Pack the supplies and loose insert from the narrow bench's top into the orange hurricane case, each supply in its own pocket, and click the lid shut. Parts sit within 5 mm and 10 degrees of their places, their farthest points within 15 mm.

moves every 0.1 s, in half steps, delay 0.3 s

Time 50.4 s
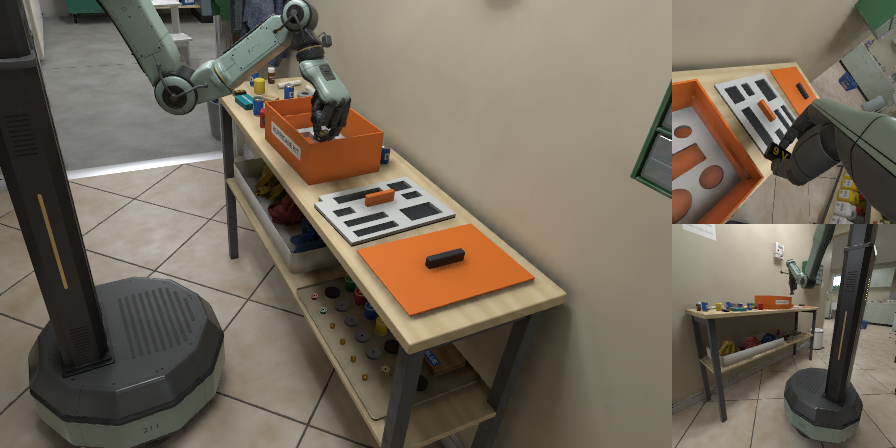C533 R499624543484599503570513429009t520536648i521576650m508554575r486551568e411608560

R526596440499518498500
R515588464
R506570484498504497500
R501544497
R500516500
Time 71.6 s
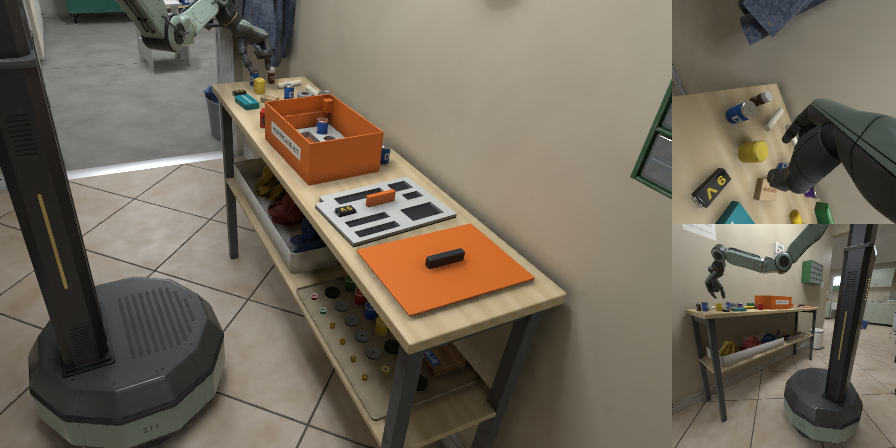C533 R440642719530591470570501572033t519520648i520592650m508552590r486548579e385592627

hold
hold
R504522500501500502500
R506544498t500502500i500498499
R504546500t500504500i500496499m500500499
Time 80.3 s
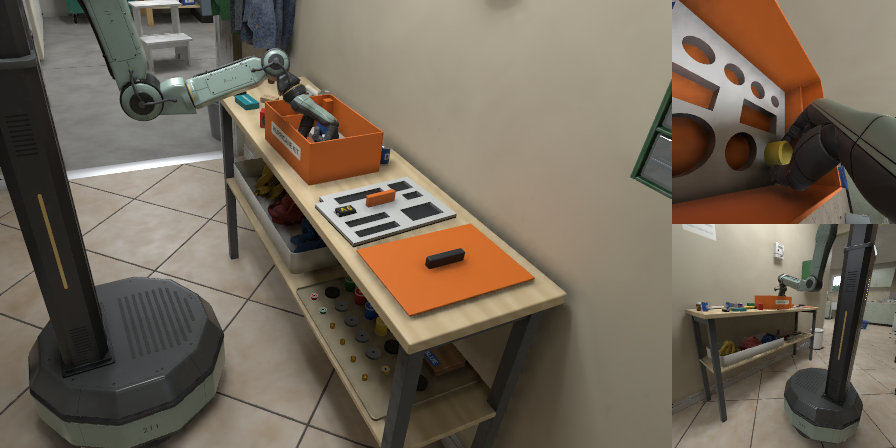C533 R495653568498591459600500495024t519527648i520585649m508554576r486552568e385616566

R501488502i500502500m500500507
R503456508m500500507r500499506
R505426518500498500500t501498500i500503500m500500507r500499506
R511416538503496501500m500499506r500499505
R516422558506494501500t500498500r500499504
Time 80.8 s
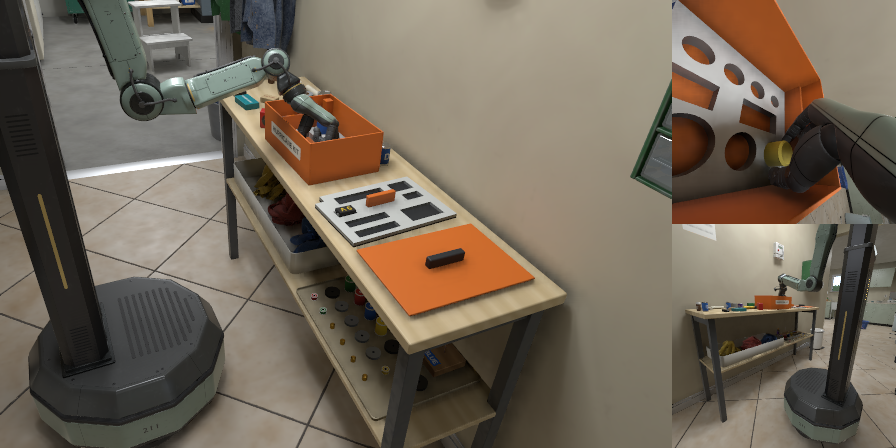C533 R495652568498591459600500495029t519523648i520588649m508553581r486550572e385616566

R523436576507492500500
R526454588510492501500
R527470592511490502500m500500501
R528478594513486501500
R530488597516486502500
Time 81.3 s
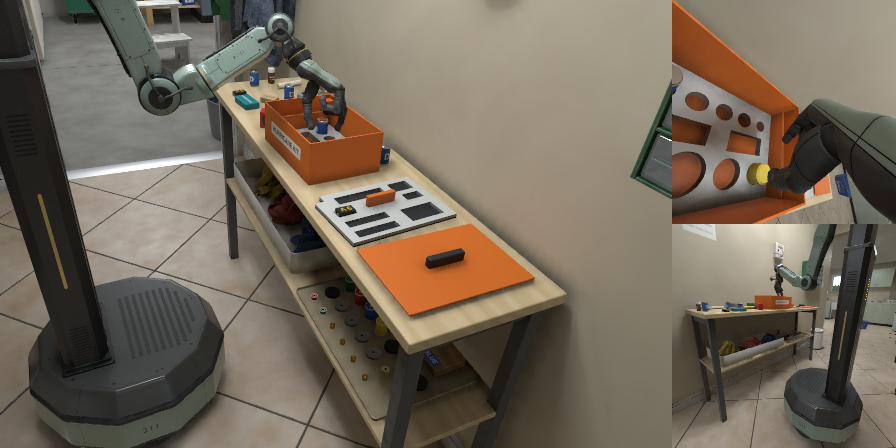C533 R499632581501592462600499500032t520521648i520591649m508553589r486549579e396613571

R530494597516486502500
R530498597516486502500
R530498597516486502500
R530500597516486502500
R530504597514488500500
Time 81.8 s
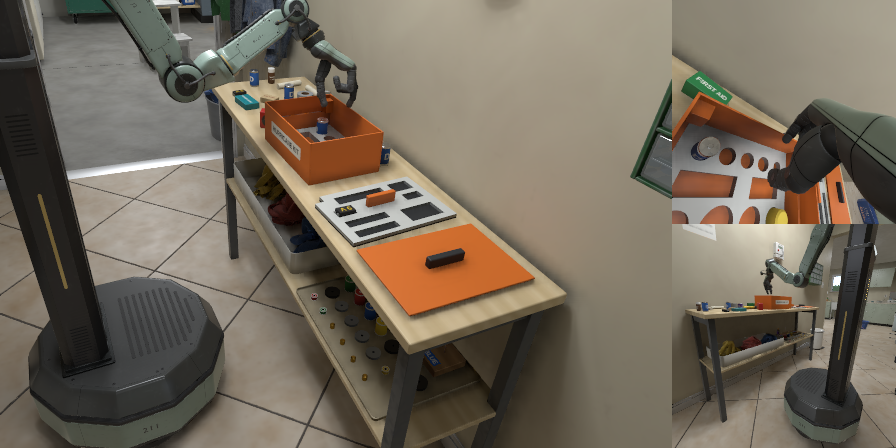C533 R508627608503596473599500511032t519521648i520591649m508553590r486549580e408608581

R529512596513488501500
R527526590511490502500
R521552570510494501500
R513572546507496500500
R506574520
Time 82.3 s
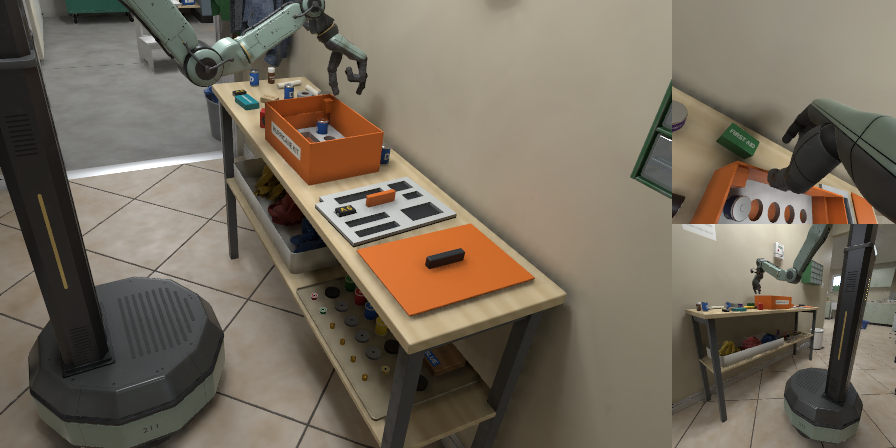C533 R516628636503599485597501524032t519521648i520591649m508553590r486549580e418600591

R502558503
R500532496
hold
hold
R500502500
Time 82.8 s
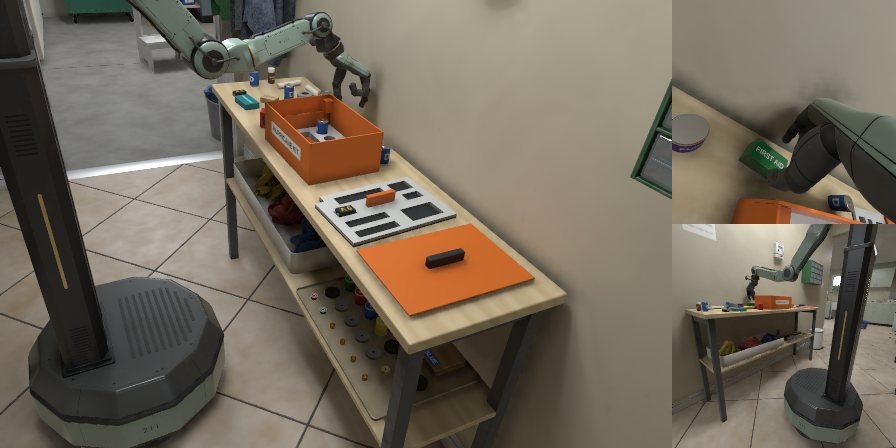C533 R520644648502599489596501527032t519521648i520591649m508553590r486549580e419597594

hold
hold
R500520500
R501538502499500498500t500502500
R501540502
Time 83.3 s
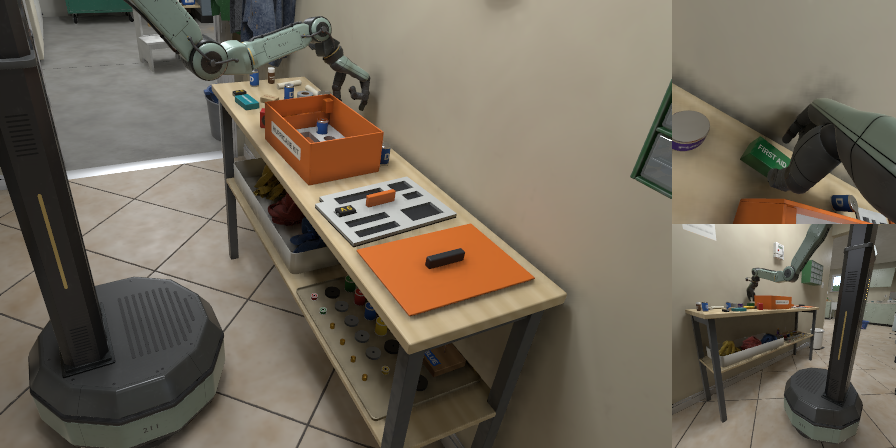C533 R520645647502599490596500527032t519521648i520591649m508553590r486549580e419598594

R500528500t501507500i501494500m500500498r500500499
R499516498t500501500i500498500m499500500r500499500
Rt500504500i500496500r500500499
Rt499498500i499501500m500500501r500500501
Rt499500500
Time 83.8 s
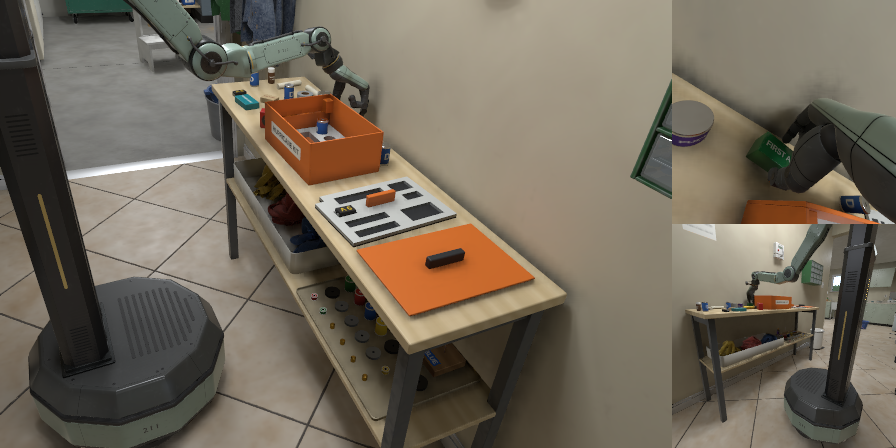C533 R520653648503599489596500527029t520523648i520590649m508553589r486549579e418598594

Rt500503500i500497500
Rt500507500i500493500
Rt500509500i501490500
Rt500503500i500498500r500500499
Rt501508498i501493498m500500497r500500497
Rt501515496i502486496m500499496r500500496
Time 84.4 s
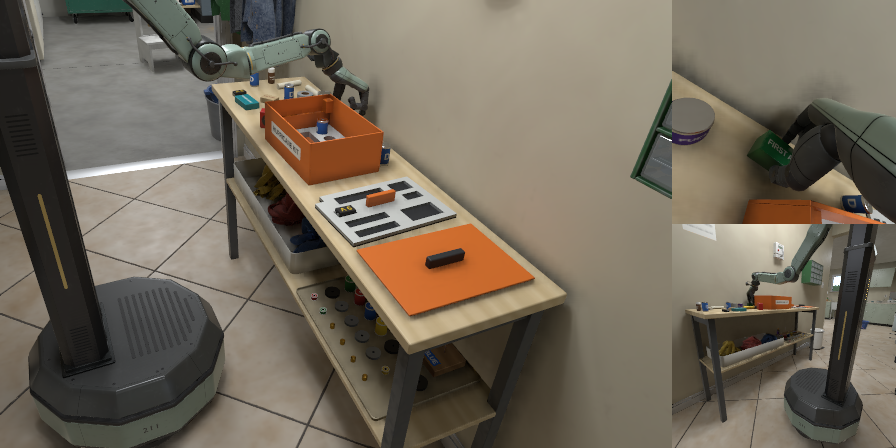C533 R520653647503599490596500527023t519527648i520586649m508553589r486549580e418598594

Rt501516496i502485497
Rt501517496i502484497m500500496r500500497
Rm500500496r500500497
Rm500500496r500500497
Rm500500496r500501497
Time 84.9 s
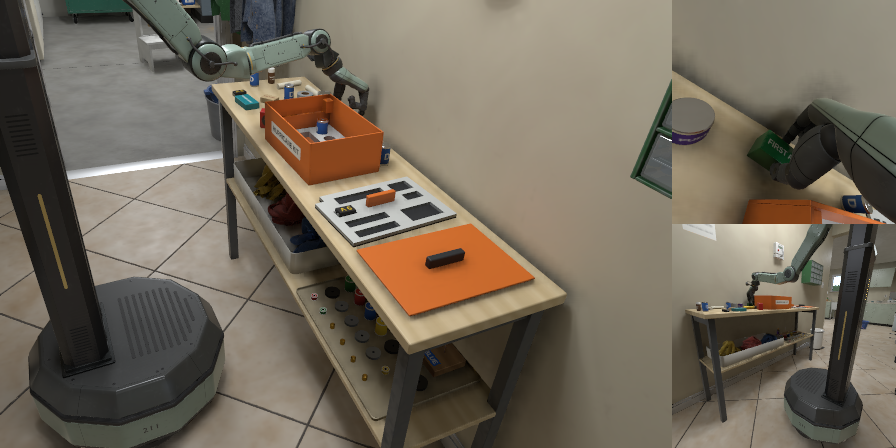C533 R520653647503599490596500527018t520530648i520584649m508552586r486549576e418598594

Rm500500496r500501497
R500494500
R500466500m500501497r500501497
R500434500
R500410500
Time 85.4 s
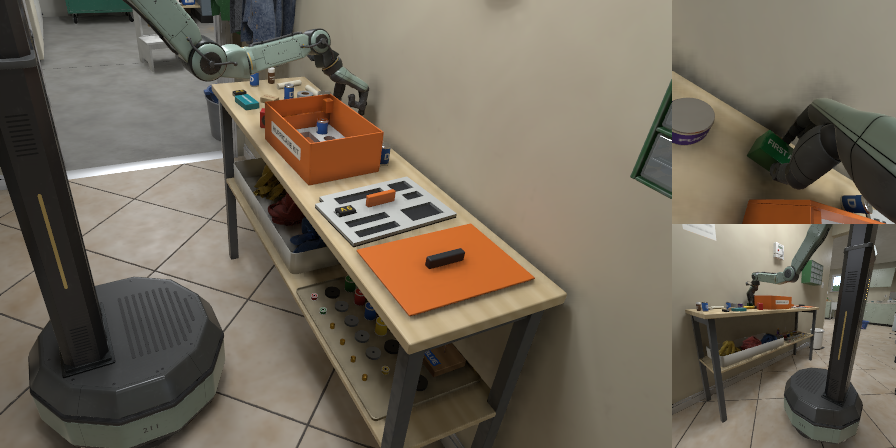C533 R520653647503599490596500527018t519530648i520583650m508552579r486550571e418598594

R498400494m500501498r500501498
R496402476501498502500
R492414455500496504500
R486436430500494504500
R480458410502492506500
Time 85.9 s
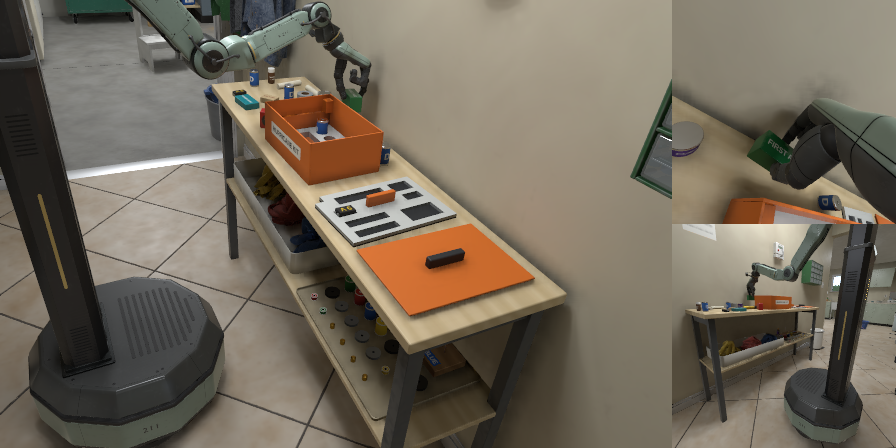C533 R520632646504599490596499527019t519530648i520583650m508554576r486551568e420597594

R480480399500492507500
R480494396500492507500
R479502397501490509500
R479506397501488509500
R479512397501490509500
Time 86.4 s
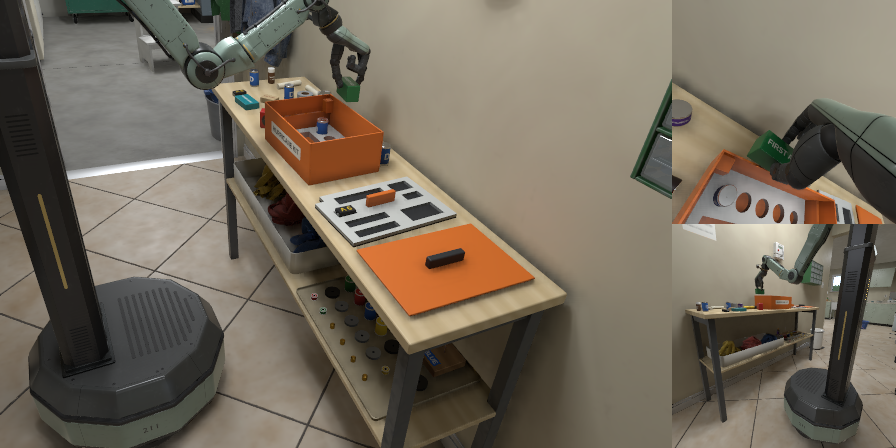C533 R515619624501600491594502533019t519530648i520583650m508554575r486551567e419601585

R480520399501492509500
R481536405500492507500
R482552414499492506500
R485570433
R490582452499498503500
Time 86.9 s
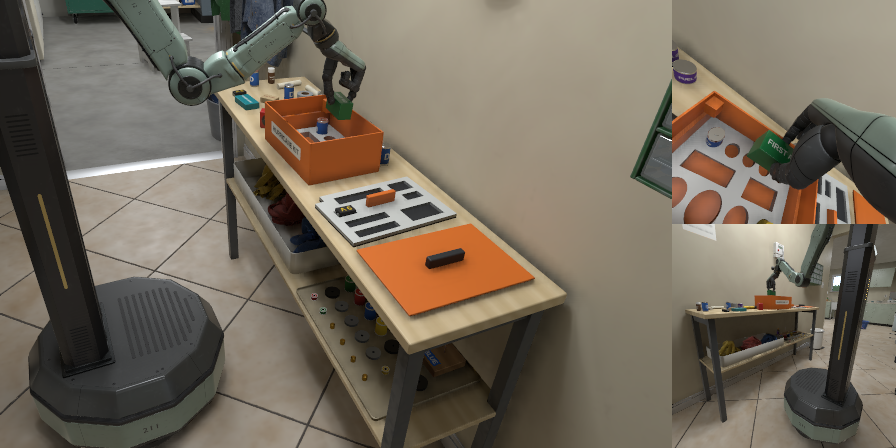C533 R508623596494600493590508542019t519530648i520583650m508554575r486551567e414606571

R494576473499498503500
R498560489
R499534498
hold
hold
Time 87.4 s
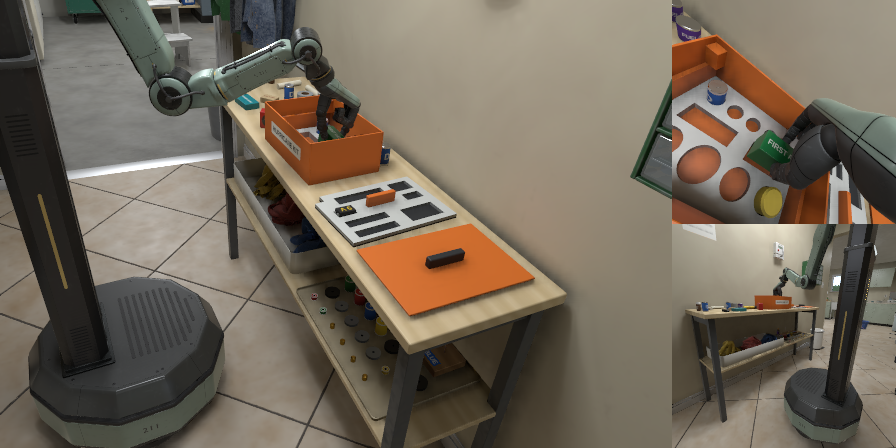C533 R505642582491599493588511546019t519530648i520583650m508554575r486551567e405611563

hold
hold
R500500500
R500504500
R500508500
R500510500
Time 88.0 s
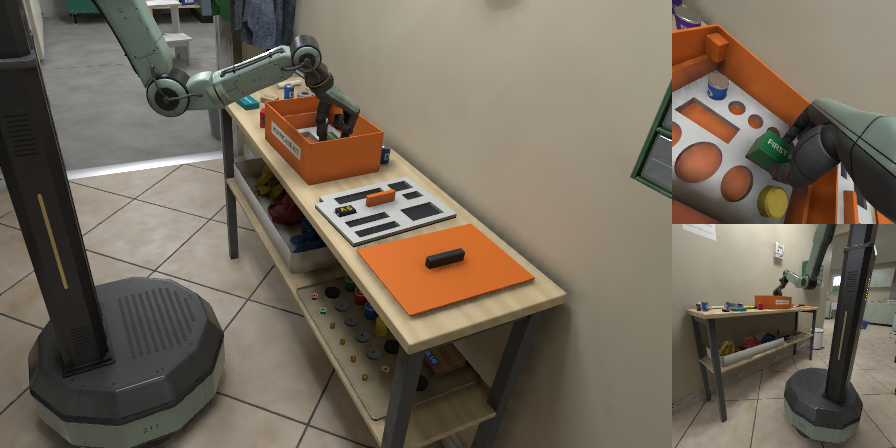C533 R505645582492599492588511546019t519530648i520583650m508554575r486551567e404611563

R502508499
R508504497499502498500
R509500496
R506502498500500496500
R497504499499500487500
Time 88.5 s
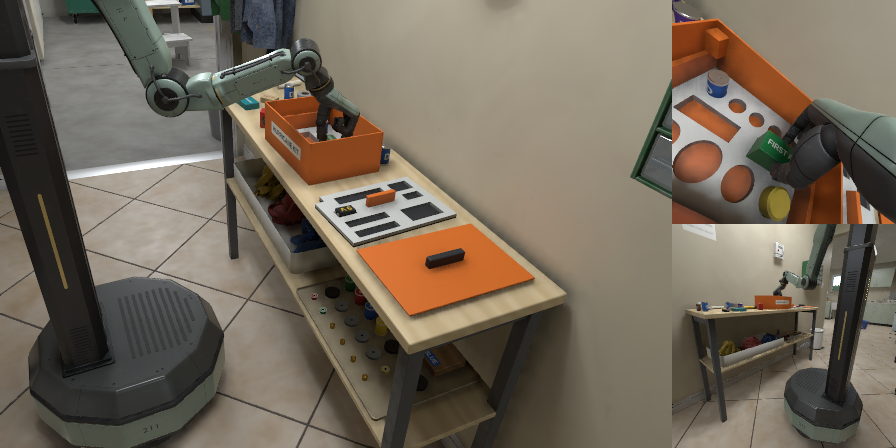C533 R505647582492599492588511546019t519530648i520583650m508554575r486551567e403611563

R488506500498500478500
R488506500499500479500
R494508502
R498510501499500498500
R498512501
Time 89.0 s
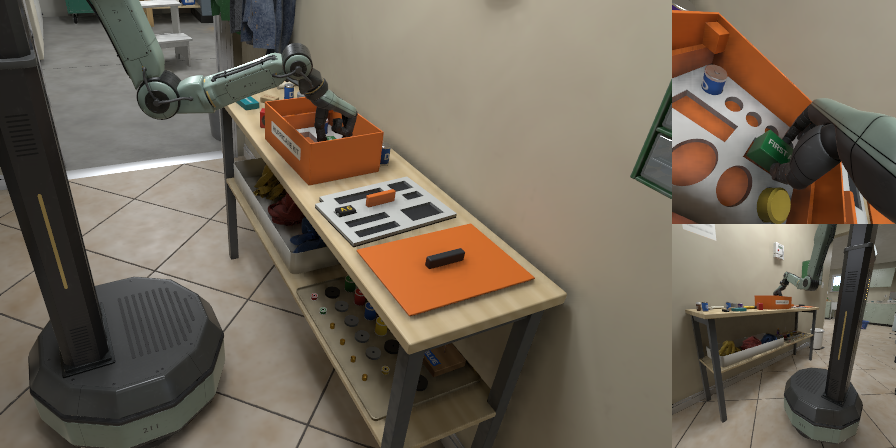C533 R505649582503600491589501545019t519530648i520583650m508554575r486551567e398613563

R498512501
R497510499
R497508499t502516496i502484496
R498506501
hold
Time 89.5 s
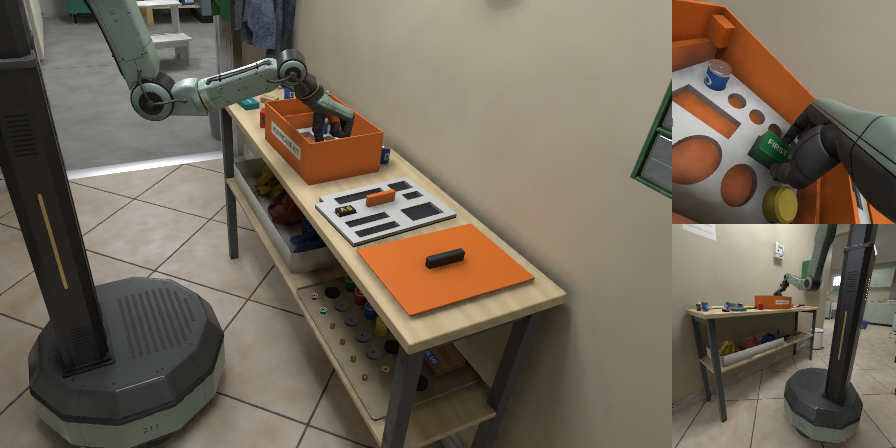C533 R505651582505599490589500545019t519530648i520583650m508554575r486551567e394614563

hold
Rt502511498i502490498
Rt500503500i500498500
Rt500499500i500501500
hold
Rt500499500i500501500
hold
Rt500497500i500503500
Rt500497500i500504500
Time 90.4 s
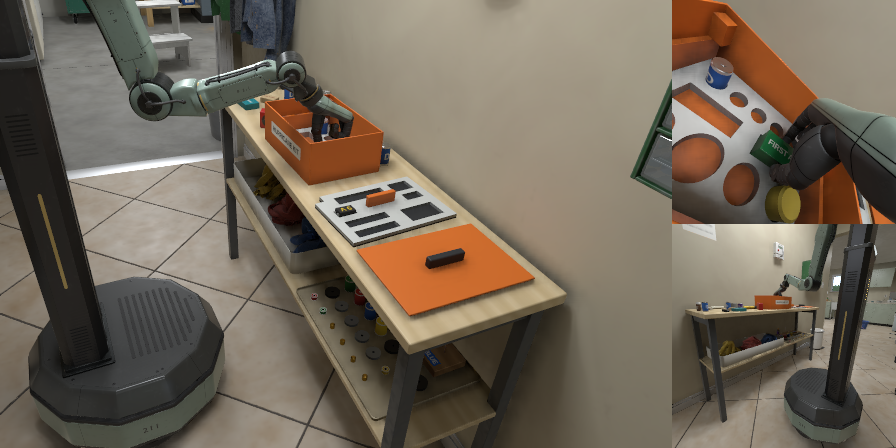C533 R505652582505599490589500545022t519528648i520585650m508554575r486551567e393614563

Ri500503500m500500501r500500501
Rt500498500i500501500m500499506r500498506
R499490506m500499507r500499506
R495464518m500500507r500499506
R488442536503500501500t501502500i500498500m499499510r500499508
R480438558504502502500t501503500m499499507
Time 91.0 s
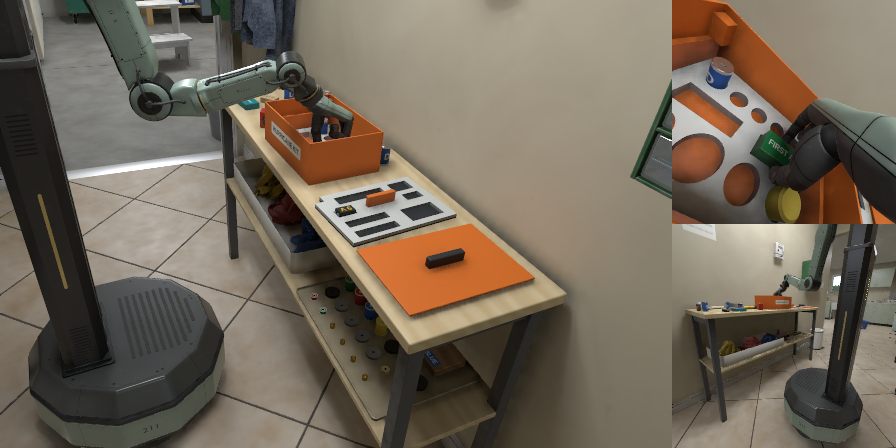C533 R505652582505599490589500545027t519525649i520589650m508554577r486551569e393614563

R474446574505502504500t501500500i499500500m500500505
R472454582505502504500t501500500i500499500
R473460584507502503500t501507499i501493499m500500499r500500499
R472464585508504505500t499501500i500498500m500500501r500499500
R470468586509504506500t500504499i501496499m499500500r500500499
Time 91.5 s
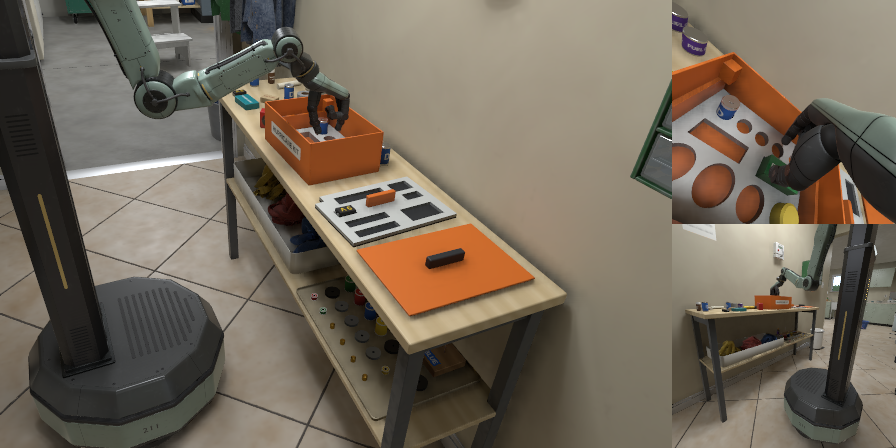C533 R501639595504600493590499544025t520526649i520588650m508552589r486549580e395614566

R470472586508502505500t499497501i499502501m500500501r500500501
R469476589508502505500
R469480589509504503500
R471486591509504503500
R471498591508504505500
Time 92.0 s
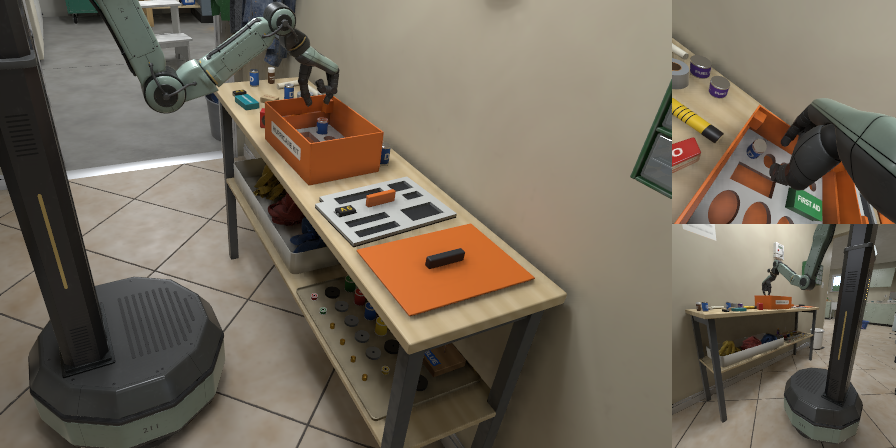C533 R493629619501600499591500541020t520529648i520584649m508552589r486548579e397613573

R469514589508502505500
R471536581507502503500
R477556567506502501500
R482574550506500501500
R488582529
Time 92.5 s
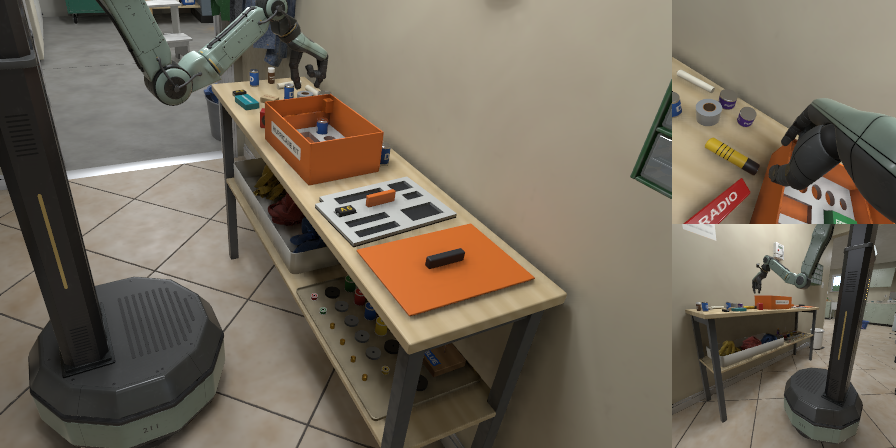C533 R484628645497600506593500538024t519526649i519586651m508552589r486548580e398611581

R494574513
R498554504
R500526500
hold
hold
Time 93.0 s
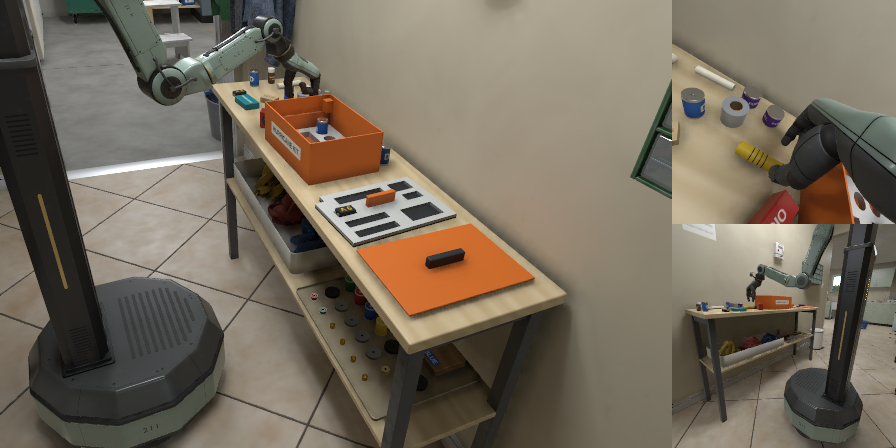C533 R480647657496600509593501537024t519526649i519586651m508552589r486549580e393612582

hold
hold
R498522501500502500500
R498540504t500503499i500497499
R498540504t500503500
R499530503i500497500
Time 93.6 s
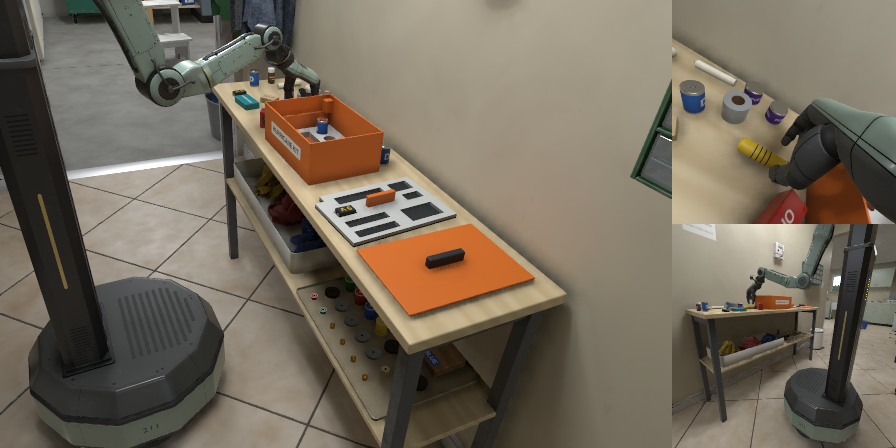C533 R480650657496599510593500537024t519526649i519586651m508552589r486549580e392613582

R500516500t500501500
Ri500499500
hold
R500500500t500502500i500497500
Rt500505500i501495500
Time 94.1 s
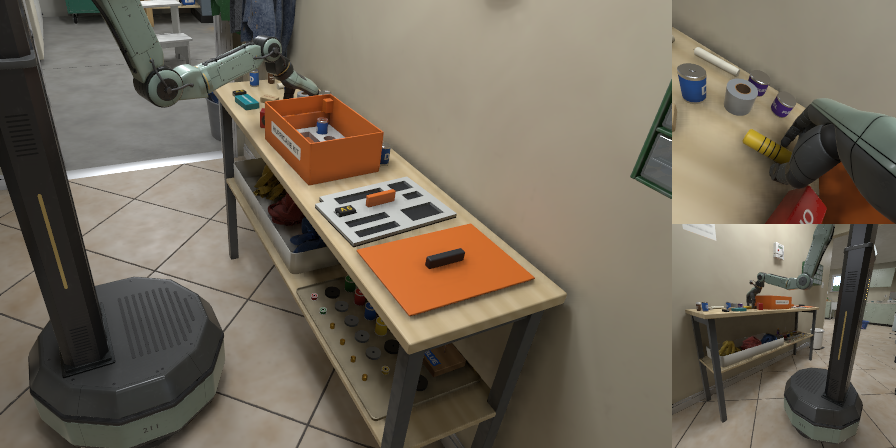C533 R479659658496599509593500536020t519529649i520584650m508552589r486549580e391613581

hold
Rt500505500i501494500
Rt500504500i500495500
Rt500503499i500497499r500500499
Rt501510497i501491497m500500497r500500497
Rt501517495i502484495m500500496r500500496
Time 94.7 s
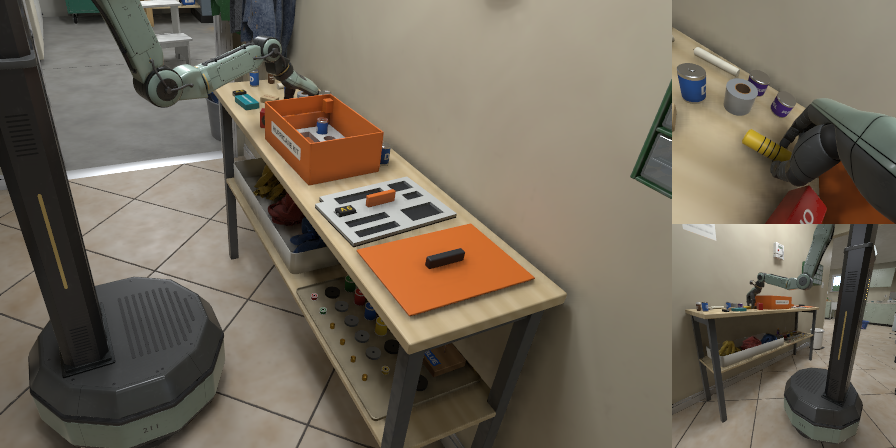C533 R480659658496599510593500536013t520534649i521579650m508552589r486548580e391613581

Rt502518495i503483495
Rt501518495i503482495m500500496r500500496
Rm500500496
Rm500500496r500500497
Rm500500496r500501497
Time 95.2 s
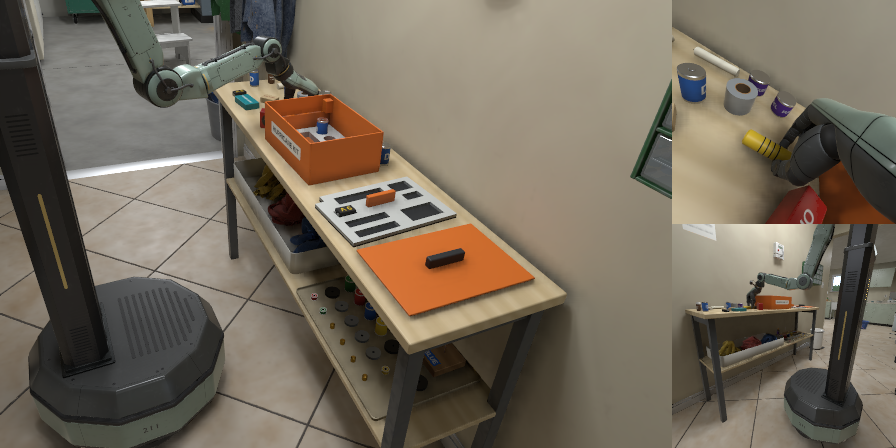C533 R480659658496599510593500536010t520535648i521577650m508552586r486549576e391613581

R500492500
R500464500m500500496r500501497
R500430500
R500404500m500501497r500501497
R501394497
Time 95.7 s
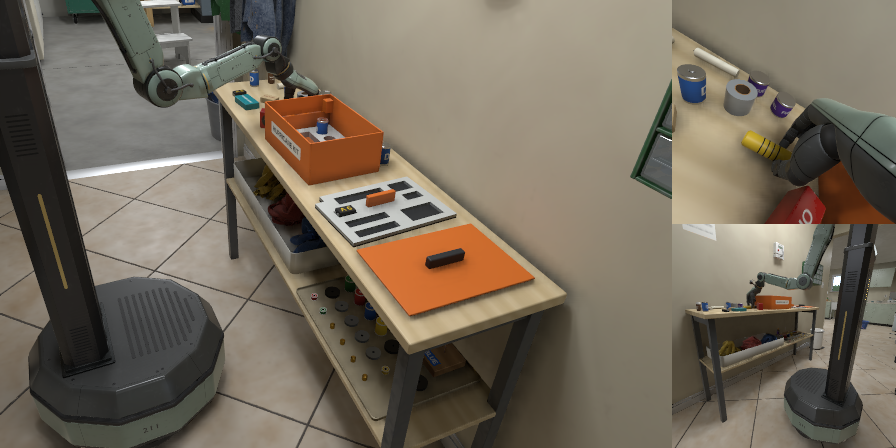C533 R479657658496599510593500536010t519535648i521577650m508552580r486550572e391613581

R504394488501502502500
R510396475501506502500t503519494m500501499r500501499
R518412450498512501500
R525430429497518499500
R531458411497524499500
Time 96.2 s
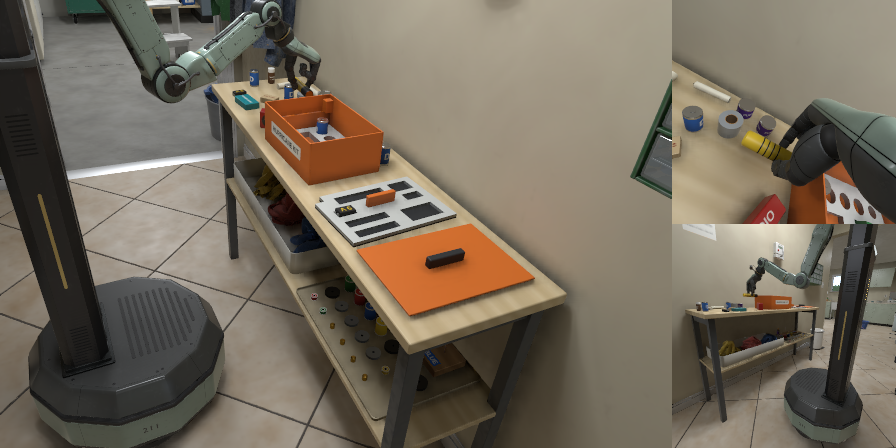C533 R480630656497599511594499535010t519535648i521577650m508553576r486551568e395611584

R536480401497530499500
R535496396497532499500
R535500396496534498500
R535500399498538497500
R536500401498538497500
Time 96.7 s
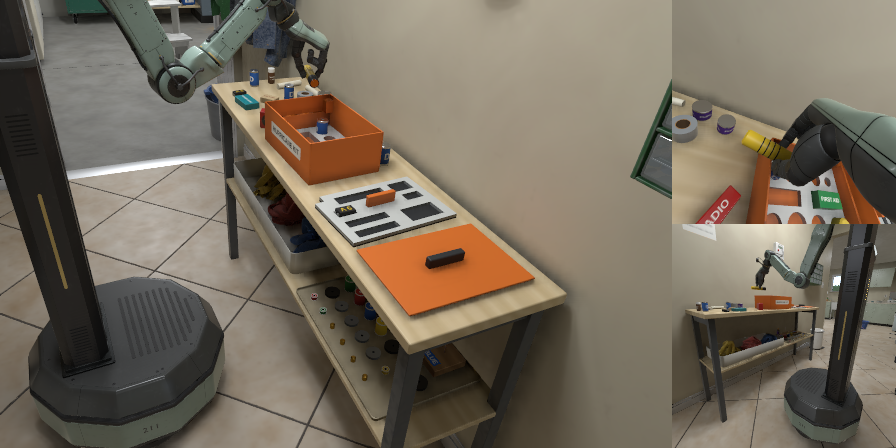C533 R488617634500599510599499514010t520536648i521577650m508554576r486551568e400610582

R534502402496538498500
R533502404494538499500
R532500406494538499500
R532500406496538498500
R535502406496538498500t502517495
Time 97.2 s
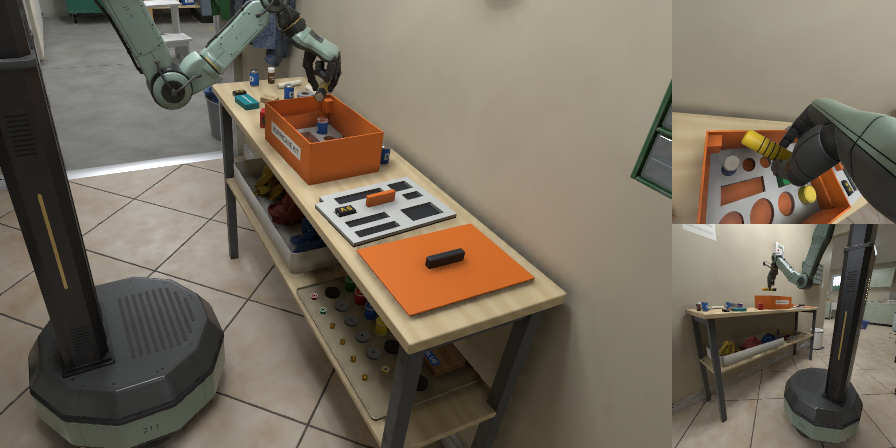C533 R497617606505600508598496479010t520536648i521577650m508554576r486551568e400612576

R535502406494540499500
R533504404494540499500
R535510403497538499500
R536516401497536499500
R536522401494534499500
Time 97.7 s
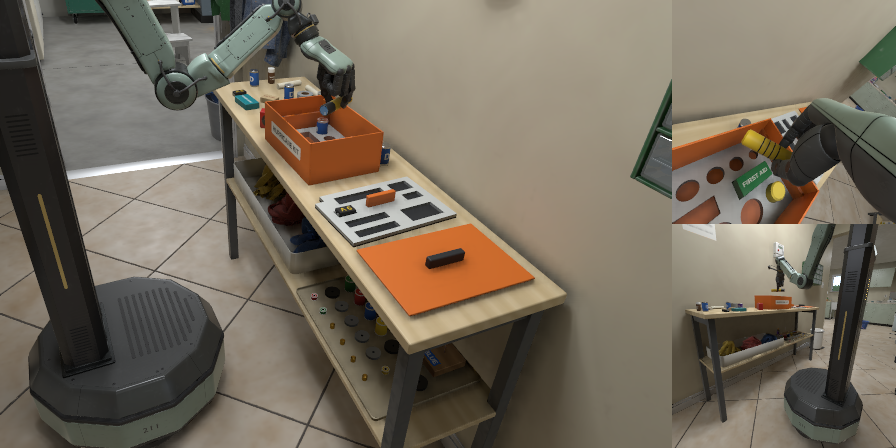C533 R506618580508600502584495445010t520536648i521577650m508554576r486551568e405610572

R534534402494532499500
R533544407496530498500
R529560417497526499500
R527574428497520499500
R521586444497514499500
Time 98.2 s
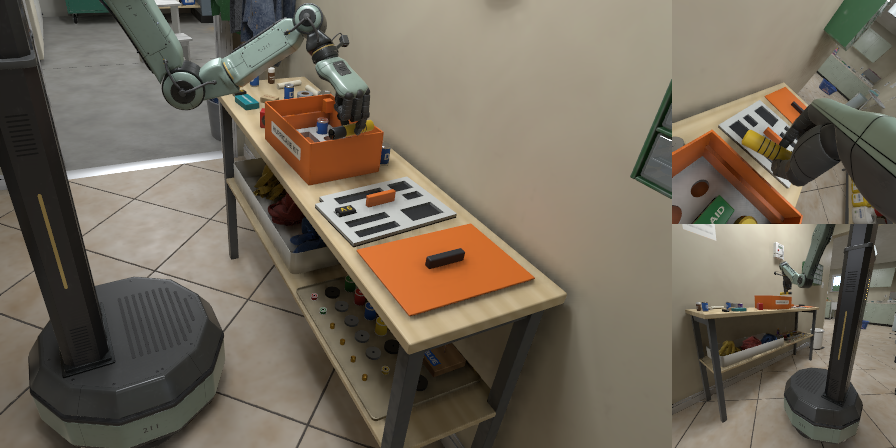C533 R516624552508600497562493422010t520536648i521577650m508554576r486551568e412608567

R514594460497510499500
R506586477
R502566492
R501536497
R500512500
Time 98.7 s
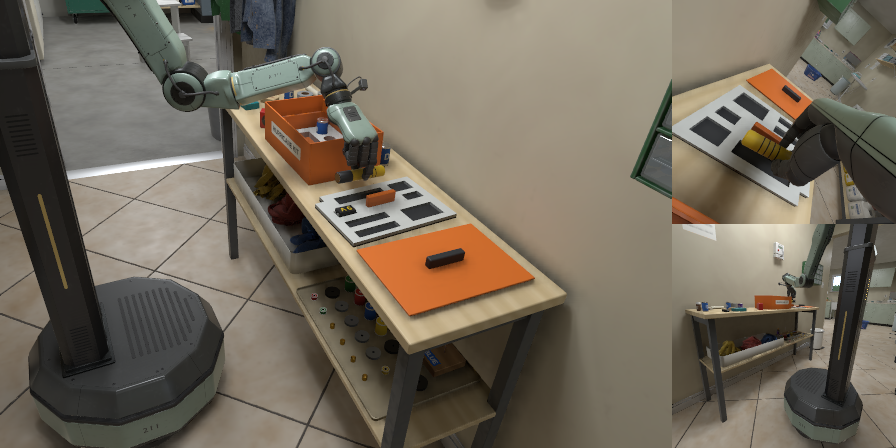C533 R521647536506600495549492413010t520536648i521577650m508554576r486551568e414607562

hold
hold
hold
R498500501500502500500
R498506501
R501510502499502498500
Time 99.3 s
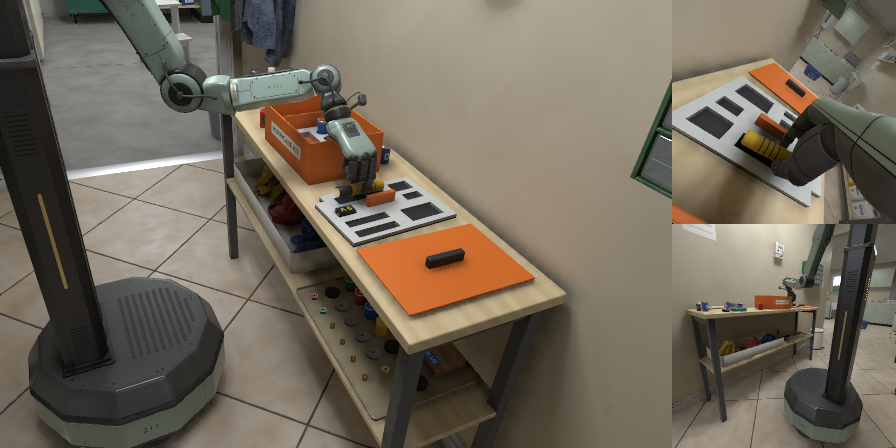C533 R522654535507600494549491413010t520536648i521577650m508554576r486551568e413607562

R501510502501504497500
R502506503
R506502506
R509500506
R506502501502500496500
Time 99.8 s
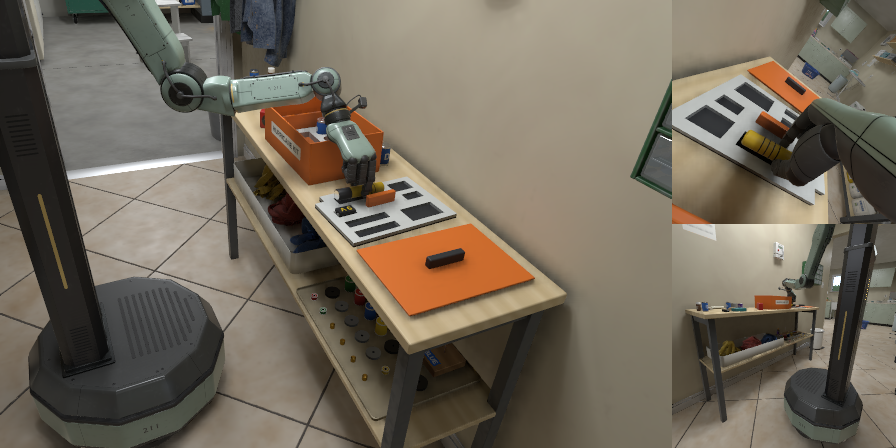C533 R522656536508600494547491412010t520536648i521577650m508554576r486551568e413607562

R499504498505500490500
R493504497505500490500
R493500497
hold
hold
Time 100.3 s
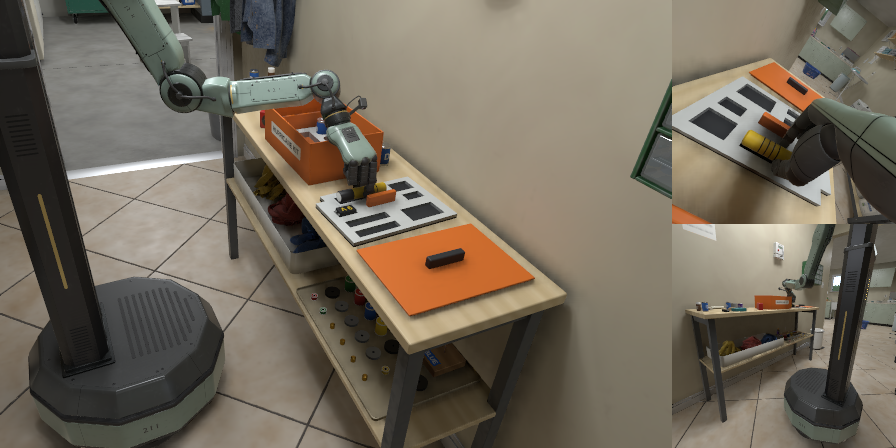C533 R523657536513599497546491412010t520536648i521577650m508554576r486551568e412608562

Rt503514496i502485495
Rt501505499i501494499
Rt500499500i500501500
hold
Ri500501500
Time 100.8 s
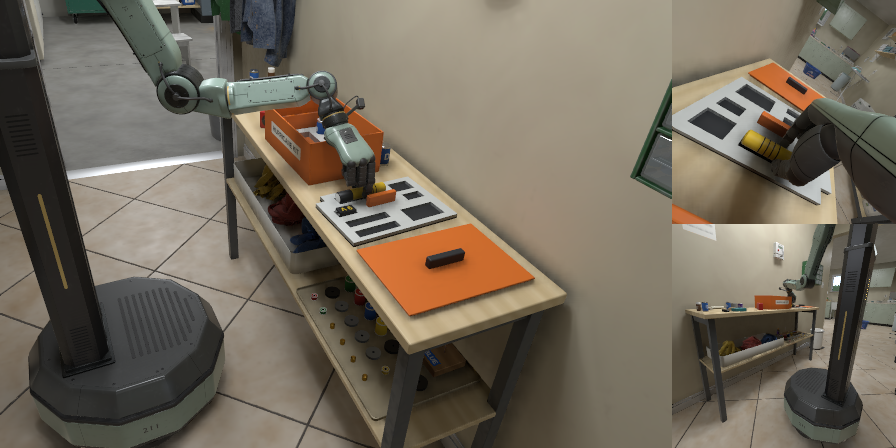C533 R522657536514599497546491412011t520536648i521577650m508554576r486551568e411608562

Rt499500500
Rt500499500i500501500
Rt500496500i500504500
Ri499504500m500500501r500499501
Rm500499506r500498506
Rm500498509r500497508
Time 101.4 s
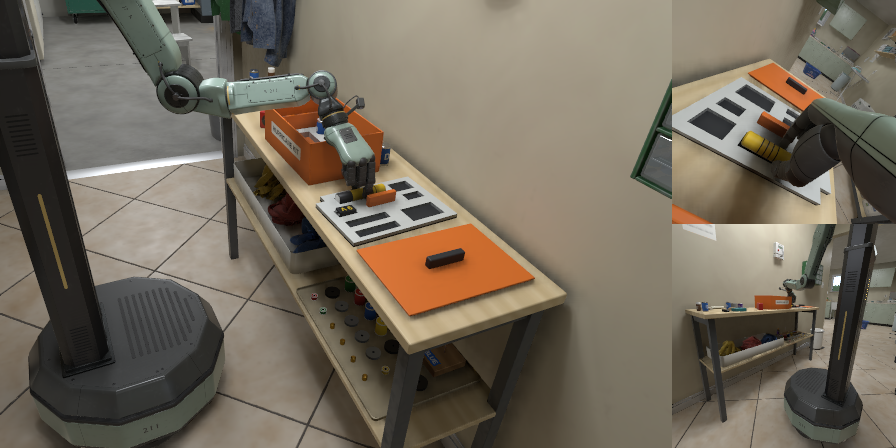C533 R522657536514599497546491412014t520534648i521579650m508554576r486551568e411608562

Rt500499500m500498509r500498508
R500494500m500498505r500499506
R501464502m500499504r500500504
R503430508501498502500t500499500m500500503
R506408517499496503500t500495500i499504499
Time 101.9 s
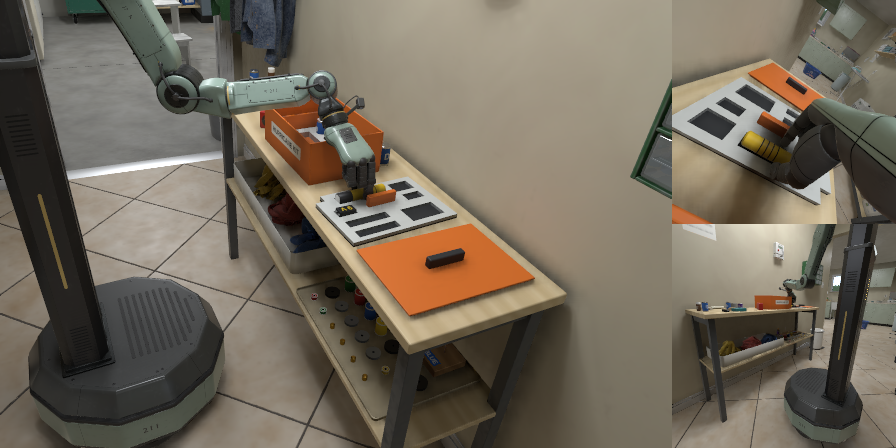C533 R522657536514599497546491412018t520530648i520583650m508552585r486548576e411608562

R510402530499492506500t500494500i499505499m500501502
R518410550498486511500
R526424566494480513500
R530446576492474517500
R529466579491470520500
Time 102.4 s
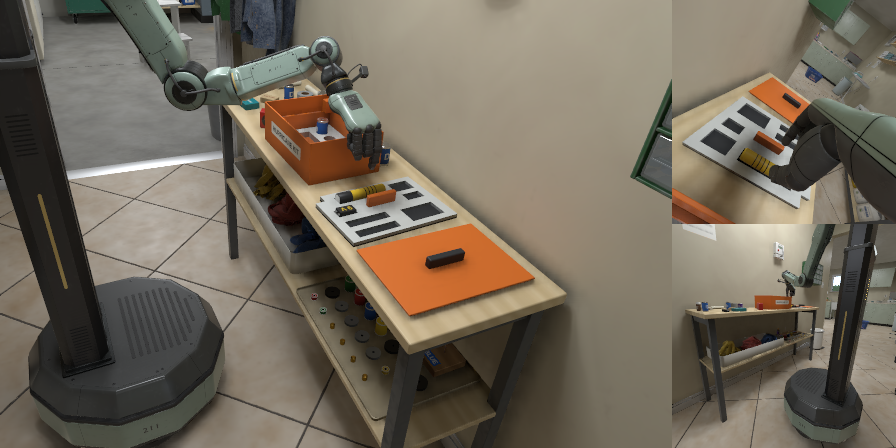C533 R524635541511599497550492414025t519525648i519587650m508552589r486548579e415606563

R528480577490468518500
R527492575489468517500
R527498575488470515500
R528500577488470515500
R530508583487468513500
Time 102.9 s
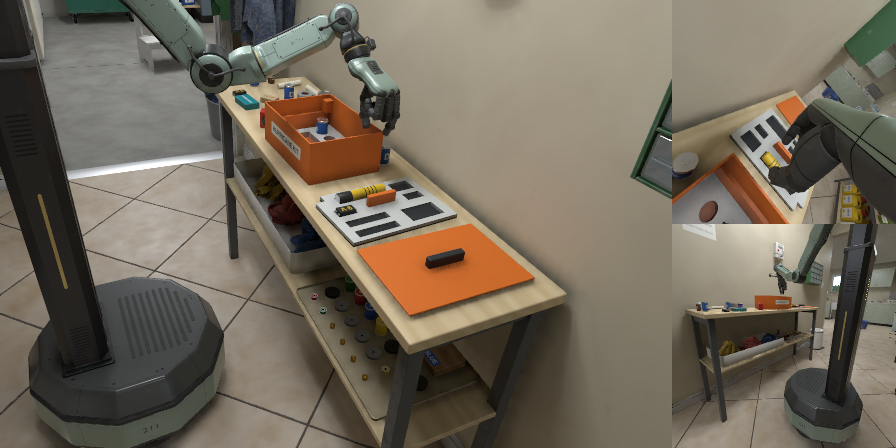C533 R532624562496599489573495431027t519524648i519588649m508552589r486548579e428598571

R530518587488470510500
R525544575489476509500
R520570556494484506500
R511576531498492501500
R503568508
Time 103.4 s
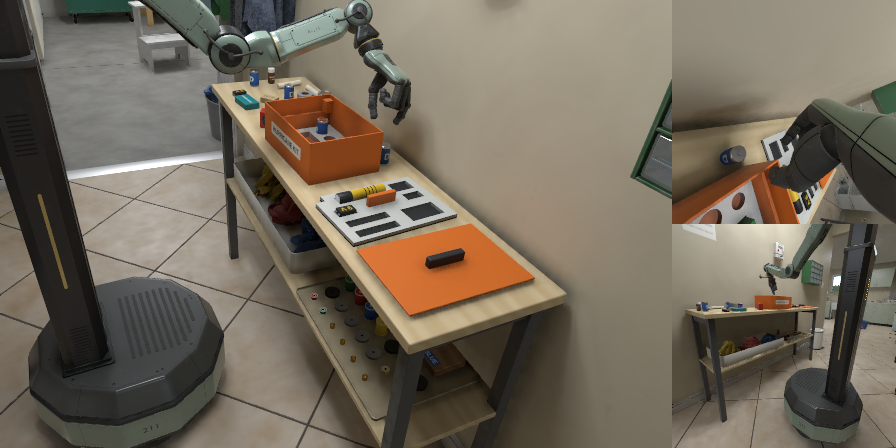C533 R540627584488596474589499455027t519524648i519588649m508552589r486548579e437589582

R499542498
hold
hold
R500500500500500500500
hold
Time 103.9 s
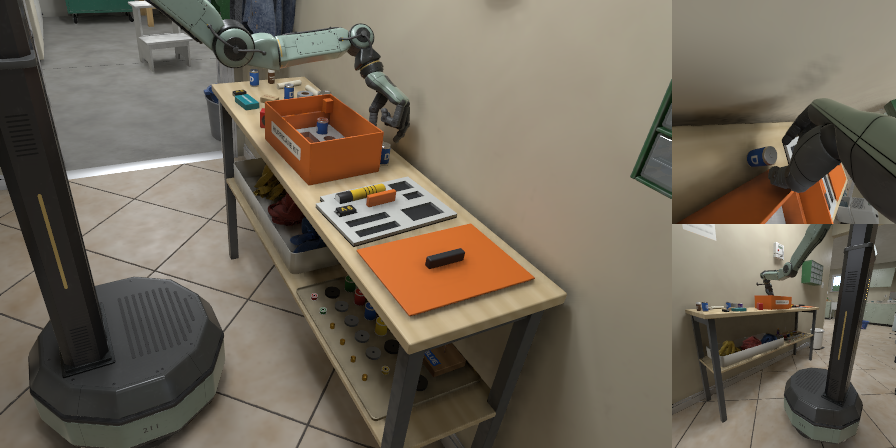C533 R542643589487595472592500460027t519524648i519588649m508552589r486548579e438586585

hold
hold
R500520500
R502540499t500501500
R502542499
R501532502t501506500i501495500m500501499r500500499
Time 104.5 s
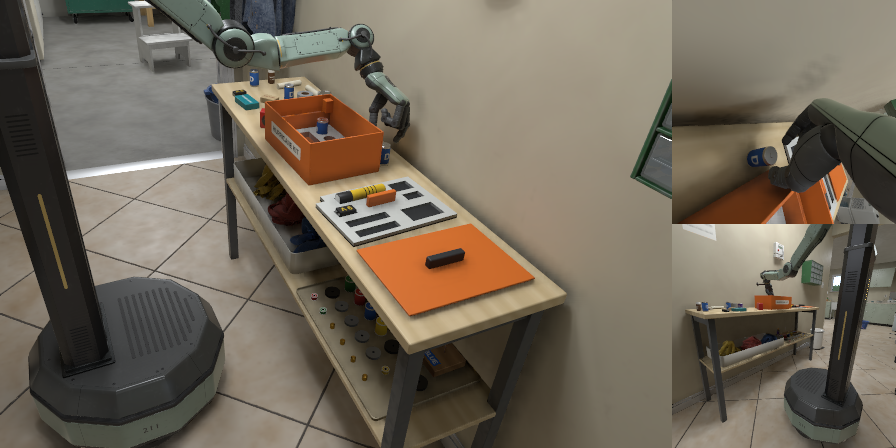C533 R542642589487595472592500460027t519524648i519588649m508552589r486548579e438586585

R498518501t500501500i500500501m499501501r500500501
hold
Rt500507499i501493499m500500499r500500499
Rt500500501i500497500m500500501r501500500
Rt500503501i500495500m500500501r501500500
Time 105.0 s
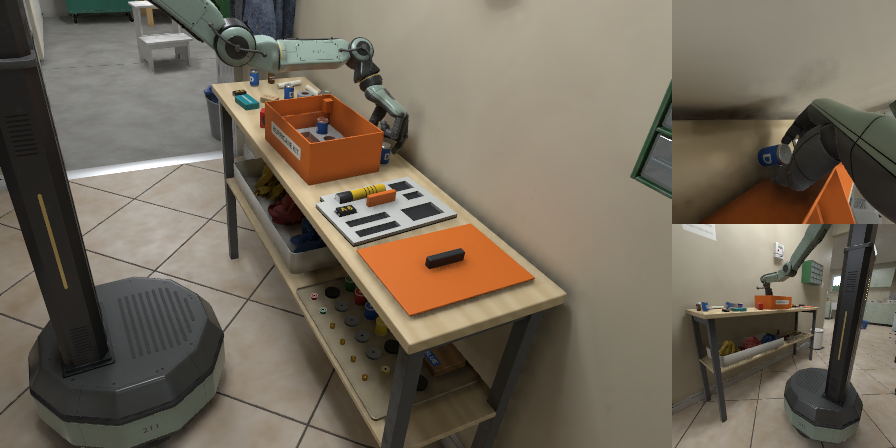C533 R542651589487595471592500460022t520528648i520586650m508552589r486548579e439585586

Rt500502501i500497501m500500501r500500501
Rt500505500i501495500
Rt500501500i500498500
Rt500508498i501491498m500500498r500500499
Rt501515496i502485496m500499496r500500496
